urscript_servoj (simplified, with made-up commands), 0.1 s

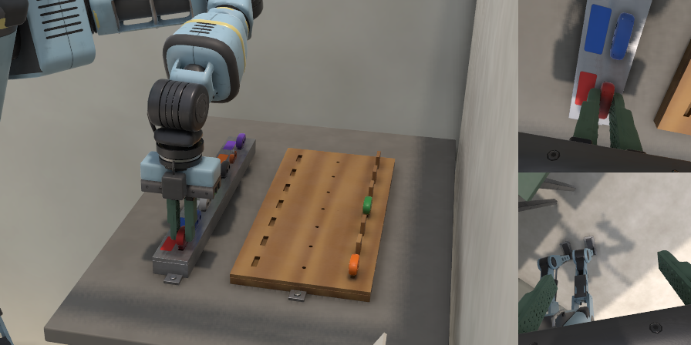R joints 28 127 27 124 -45 89 -138, 331 -320 332, 0 0 -100, 0 -100 0, 110. L joints -46 125 59 122 -90 71 7, 425 264 55, 0 0 -100, 84 55 0, 12. Torso joints 402. Base. Camera 1327 -462 720, -64 63 -44, 70 72 1
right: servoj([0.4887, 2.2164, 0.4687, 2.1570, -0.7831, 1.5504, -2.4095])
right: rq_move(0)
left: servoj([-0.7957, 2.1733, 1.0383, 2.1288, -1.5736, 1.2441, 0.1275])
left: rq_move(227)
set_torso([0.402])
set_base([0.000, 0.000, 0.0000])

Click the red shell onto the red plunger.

right: servoj([0.4879, 2.2165, 0.4685, 2.1572, -0.7833, 1.5499, -2.4094])
left: servoj([-0.8013, 2.1785, 1.0344, 2.1245, -1.5788, 1.2372, 0.1297])
left: rq_move(255)
set_base([0.000, 0.000, 0.0001])
